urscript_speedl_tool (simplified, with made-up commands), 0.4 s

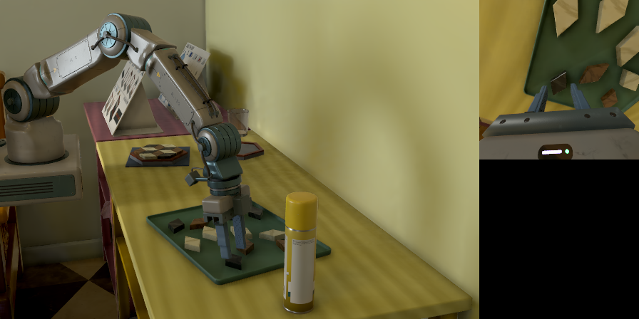R -12 549 1151, 13 99 -8, 53 0 85, 45. Base. Camera 592, 0 30 95, 100 0 0

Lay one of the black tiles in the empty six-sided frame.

speedl(in_tool([0.002, 0.000, 0.014, 0.00, 0.00, 0.00]), a=5)
rq_move(150)
set_base([0.000, 0.000, 0.000])
